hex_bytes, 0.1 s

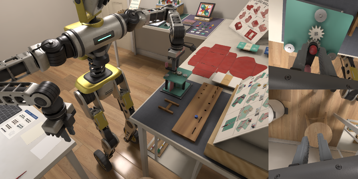R -284 521 370, 0 100 0, 26 0 97, 20. L 195 563 841, 0 100 0, -62 0 -78, 25. Base. Camera 715, -5 65 76, 100 8 0

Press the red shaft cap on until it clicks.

800800800800800800D1B7FF8007D6800800800C66800800800
